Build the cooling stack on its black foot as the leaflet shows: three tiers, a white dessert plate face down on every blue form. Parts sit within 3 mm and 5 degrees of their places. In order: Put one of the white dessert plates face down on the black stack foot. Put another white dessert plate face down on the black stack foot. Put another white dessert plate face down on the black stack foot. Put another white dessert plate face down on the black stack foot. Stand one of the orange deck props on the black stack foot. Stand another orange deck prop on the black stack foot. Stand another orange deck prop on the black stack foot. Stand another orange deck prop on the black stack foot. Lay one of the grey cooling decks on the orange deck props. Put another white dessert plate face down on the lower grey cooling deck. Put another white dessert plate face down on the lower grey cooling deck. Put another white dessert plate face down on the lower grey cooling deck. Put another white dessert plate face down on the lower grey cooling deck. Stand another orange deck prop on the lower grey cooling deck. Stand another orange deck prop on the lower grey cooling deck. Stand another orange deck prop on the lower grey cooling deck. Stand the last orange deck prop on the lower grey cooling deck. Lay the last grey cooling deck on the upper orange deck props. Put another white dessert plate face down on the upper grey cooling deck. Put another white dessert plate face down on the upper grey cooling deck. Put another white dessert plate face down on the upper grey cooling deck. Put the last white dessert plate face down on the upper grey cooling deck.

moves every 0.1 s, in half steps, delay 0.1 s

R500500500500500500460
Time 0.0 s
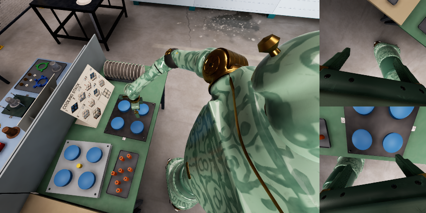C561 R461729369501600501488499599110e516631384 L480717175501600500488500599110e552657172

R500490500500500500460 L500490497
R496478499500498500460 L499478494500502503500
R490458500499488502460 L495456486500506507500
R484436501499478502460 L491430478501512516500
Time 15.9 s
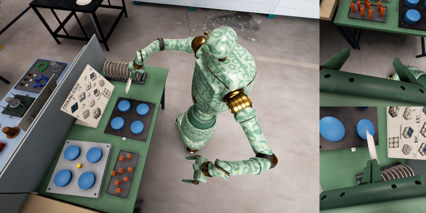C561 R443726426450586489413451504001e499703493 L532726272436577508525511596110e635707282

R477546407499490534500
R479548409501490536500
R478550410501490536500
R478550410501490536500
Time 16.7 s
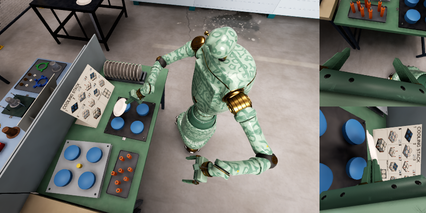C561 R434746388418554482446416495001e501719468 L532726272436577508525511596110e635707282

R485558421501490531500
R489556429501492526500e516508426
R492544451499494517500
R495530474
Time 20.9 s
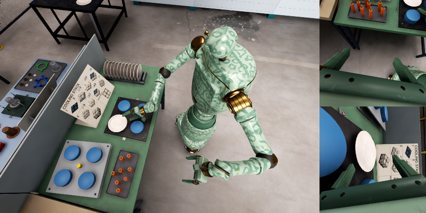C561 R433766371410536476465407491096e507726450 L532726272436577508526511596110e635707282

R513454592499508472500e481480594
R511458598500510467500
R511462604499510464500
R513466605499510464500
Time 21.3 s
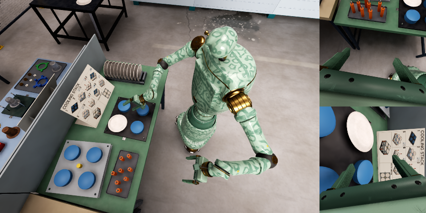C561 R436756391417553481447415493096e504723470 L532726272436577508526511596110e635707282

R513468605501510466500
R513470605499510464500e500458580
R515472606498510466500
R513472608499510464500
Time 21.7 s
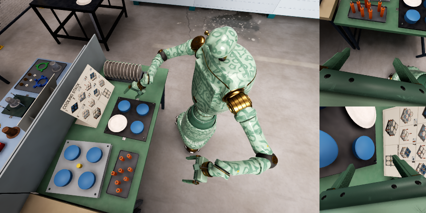C561 R439748417435575486425434499096e504714492 L532726272436577508526511596110e635707282

R516474608499510464500
R516474608499510464500
R518474609499508464500
R518474609499508464500
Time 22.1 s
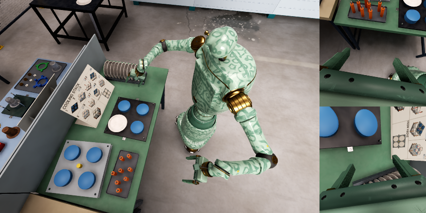C561 R443743440455589489410456505096e508704507 L532726272436577508526511596110e635707282

R518474609499510464500
R518476609499510464500
R518478609499510464500
R517480606501510466500
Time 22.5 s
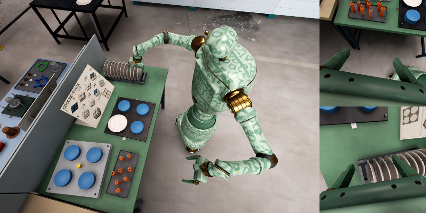C561 R447738461476597491403477511096e512696515 L532726272436577508526511596110e635707282

R516482605500510470500
R515488586500508477500
R510496560500504487500
R503502532
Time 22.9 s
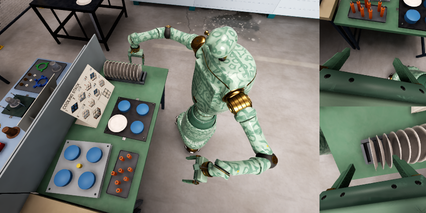C561 R451734484498600491402500518096e516690521 L533726272436577508526511596110e635707282

R500502513
hold
hold
R500508500500500500460
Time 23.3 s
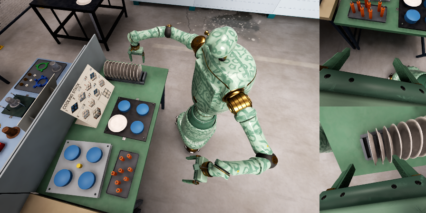C561 R451735487499600491402500518096e516690521 L532726272436577508526511596110e635707282

R501518498500500500460
R501530498501500498460
R500538497501500498461
R500538497
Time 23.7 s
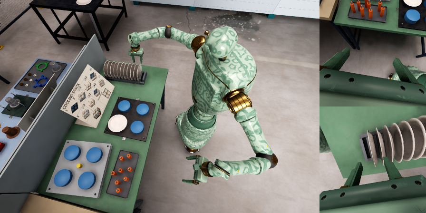C561 R451740487500600492402501518039e516692521 L533726272436577508526511596110e635707282

R501534498
R502528497
R500522497
R501518498
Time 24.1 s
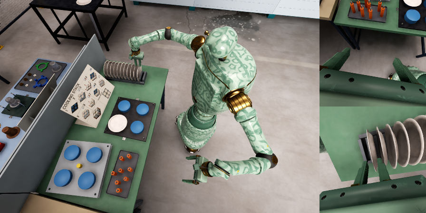C561 R451747486500600492402501518024e517694520 L532726272436577508526511596110e635707282

R501514498
R500508500
hold
hold
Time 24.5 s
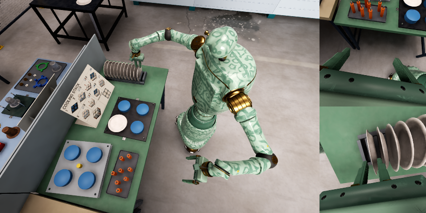C561 R451750486500600492402501518024e517695520 L532726272436577508526511596110e635707282

hold
R502498501498500499476
hold
R500500500
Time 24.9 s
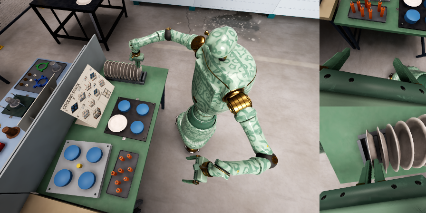C561 R451750486500600491402502518001e517695520 L532726272436577508526511596110e635707282

hold
R500490500
R500476500
R502450501
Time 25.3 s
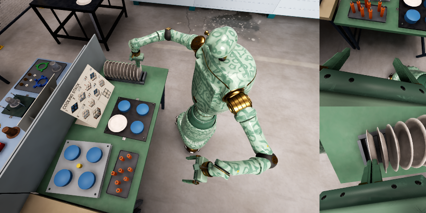C561 R451748486500600491402502518001e516695520 L532726272436577508526511596110e635707282

R503422500
R501404496
R500396490500500500500
R497394478500498503500
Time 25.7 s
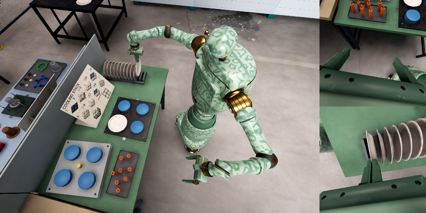C561 R451731485500600491402501518001e515690521 L533726272436577508525511596110e635707282

R493398462500496507500
R490414447498494516500
R485438434497490528500
R484464422495486534500
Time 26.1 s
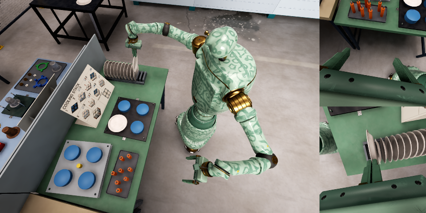C561 R448710474487599490402489513001e510683517 L532726272436577508525511596110e635707282

R481484415495484534500
R480504414495484534500
R481520415493486535500
R483530419493486535500
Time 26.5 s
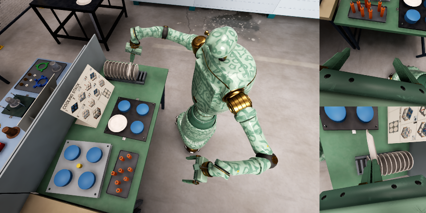C561 R444709457467593484406467504001e508686514 L532726272436577508525511596110e635707282

R485538424493486535500
R484546428493486535500
R485552431495484536500
R487556435495484536500
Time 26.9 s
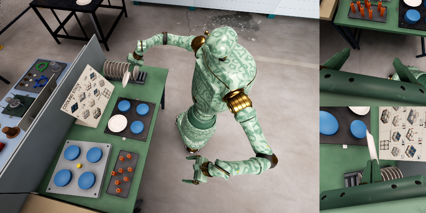C561 R440718440446581476418443496001e508697510 L532726272436577508526511596110e635707282

R488560440493486535500
R490562444493486535500
R490566447495486536500
R489570454495486536500
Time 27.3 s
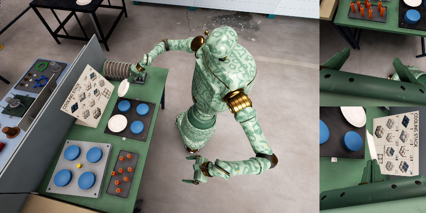C561 R437733426428560465439421490001e513714506 L532726272436577508526511596110e635707282

R491572458495486536500
R493574462496486535500
R494576468496486535500
R495578476495486534500
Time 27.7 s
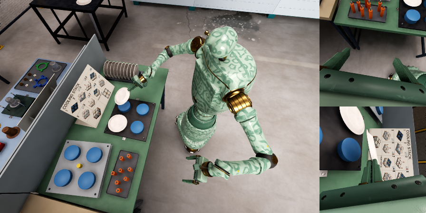C561 R435746418420541456460409487001e518723503 L532726272436577508526511596110e635707282

R498580483495488534500
R501572488496490525500
R504558495499494514500
R503536500
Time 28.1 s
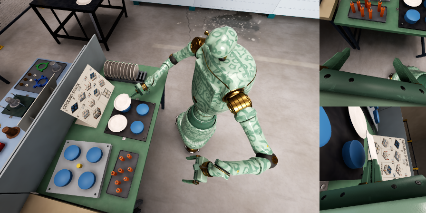C561 R435762414418523448481403488001e528737495 L532726272436577508525511596110e635707282

R502516501
hold
hold
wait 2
R503510500
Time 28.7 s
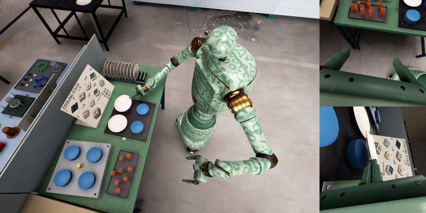C561 R435765414418522448482402487001e531741492 L532726272436577508526511596110e635707282

R503522500
R504526498
R504524498
R503520500
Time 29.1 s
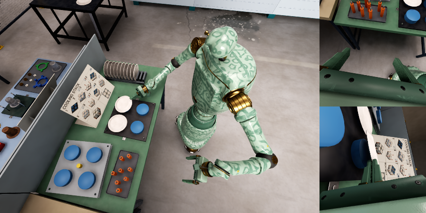C561 R436770413418522448482402487001e534743489 L532726272436577508525511596110e635707282

R502518501
R500510500
hold
hold
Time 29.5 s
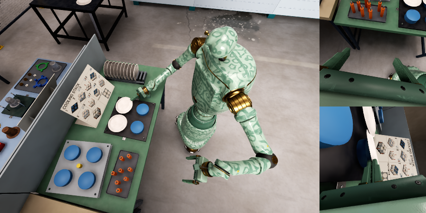C561 R436773413418522447482402487001e535745487 L532726272436577508525511596110e635707282

R502498501500500500540
R502498501500500500540
R500500500500500500540
R500500500500500500521
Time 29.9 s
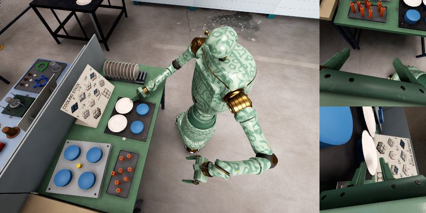C561 R436773413418522447482402487041e535745487 L532726272436577508526511596110e635707282

hold
hold
R502498501
R511496508
R521490519498500499500
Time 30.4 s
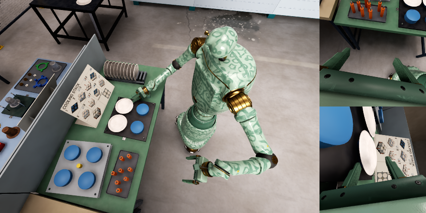C561 R436773413418522447482402487062e536745488 L532726272436577508525511596110e635707282

R519476535500504490500
R511468548503508480500
R503468555503512472500
R499472554504514468500
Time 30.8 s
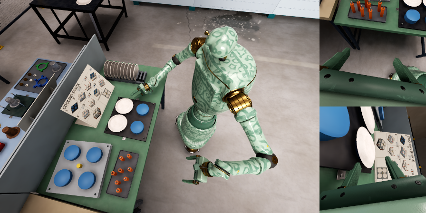C561 R440768422418531452471405488062e531735503 L532726272436577508526511596110e635707282

R499474554505512466500
R500474556505512466500
R502474557504514465500
R502474557505514464500
